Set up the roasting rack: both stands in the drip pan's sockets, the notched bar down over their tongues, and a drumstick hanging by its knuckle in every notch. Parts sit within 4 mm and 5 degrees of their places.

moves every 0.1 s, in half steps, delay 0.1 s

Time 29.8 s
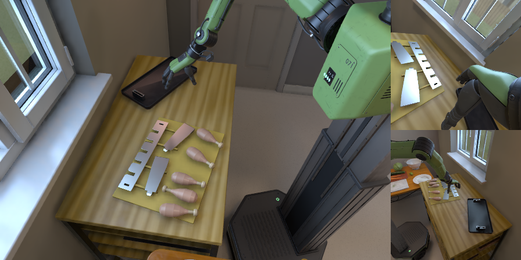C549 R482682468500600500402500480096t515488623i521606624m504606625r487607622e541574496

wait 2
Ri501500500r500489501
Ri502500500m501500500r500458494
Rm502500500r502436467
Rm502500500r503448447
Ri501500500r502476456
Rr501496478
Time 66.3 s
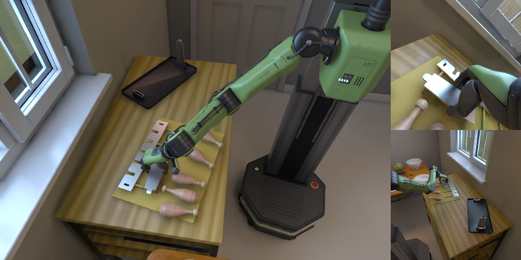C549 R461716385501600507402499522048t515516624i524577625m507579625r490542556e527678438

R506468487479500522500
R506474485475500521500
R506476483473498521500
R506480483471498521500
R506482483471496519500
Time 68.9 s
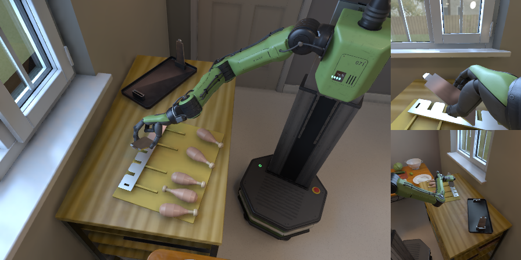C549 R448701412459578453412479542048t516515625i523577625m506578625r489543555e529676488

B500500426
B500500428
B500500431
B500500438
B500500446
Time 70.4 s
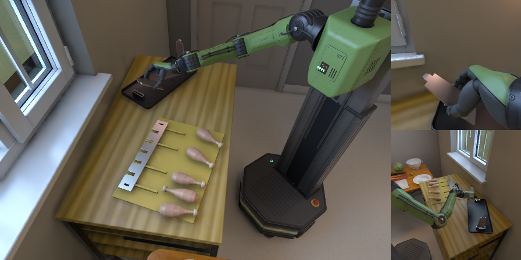C549 R446701494443578474437479575047t515515625i523577625m506578625r489543555e551677530

R486498500489496511500
R477494503482494516500
R471492506477490519500
R469490506475488519500
R469488508473488519500
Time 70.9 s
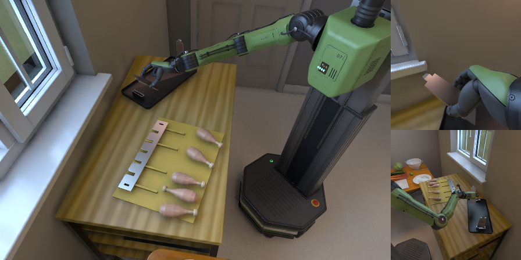C549 R441700494437568461435482574047t515515625i523577625m506578625r489543555e552675533

R469486508471488519500
R470486510470486516500
R472486511470486516500
R474488511472486517500
R476496511472486515500
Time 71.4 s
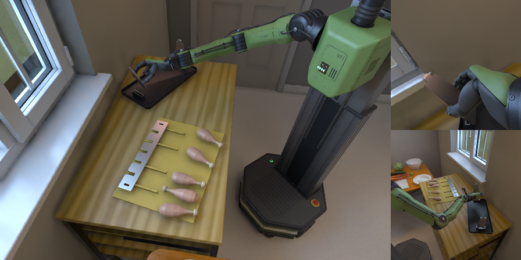C549 R433696496435543438428491569047t515515625i523577625m506578625r489543555e551672534

R483504510470486514500
R489510507472488513500
R493514505476490511500
R496512503485494508500
R498508502491498505500
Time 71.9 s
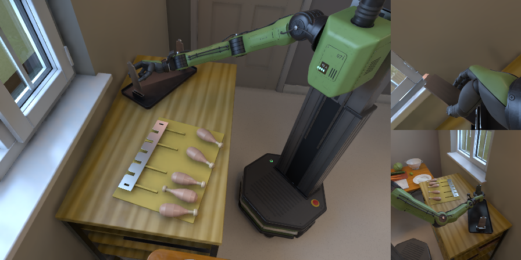C549 R429696498439519423421498562047t515515625i523577625m506578625r489543555e548675528

R500502500
R502500500498500500500
hold
R500498498
hold
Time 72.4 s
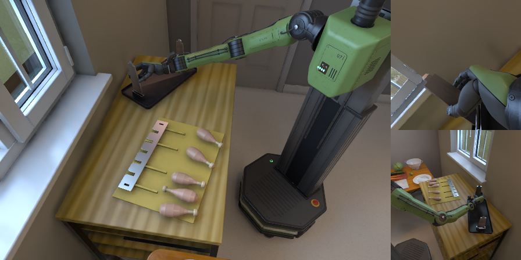C549 R429697498441512421420500560047t515515625i523577625m506578625r489543555e548676527

R500502498
R500506500500500502500
R500510500
R500514500
R500514500
